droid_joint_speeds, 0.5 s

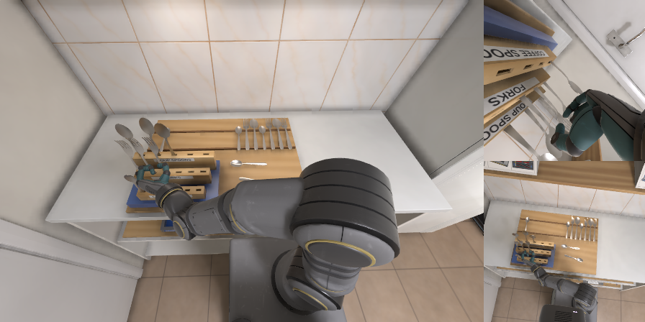R joints -57 6 12 136 30 -55 -109, 334 389 169, 99 13 -2, -13 99 -1, 7, tips 15 26 90, 15 53 91, 6 37 62. Torso joints 451. Base. Head -2 53. Camera 13 157 595, 60 -2 -80, -3 -100 0

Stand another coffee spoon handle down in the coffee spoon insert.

[0.01, -0.11, 0.00, -0.03, 0.06, 0.13, -0.08, 0.91, 0.000, 0.000, 0.000, 0.000, 0.000, 0.000, 0.000, 0.000, 0.000, 0.000, 0.000, 0.000, 0.000, 0.00, 0.00]
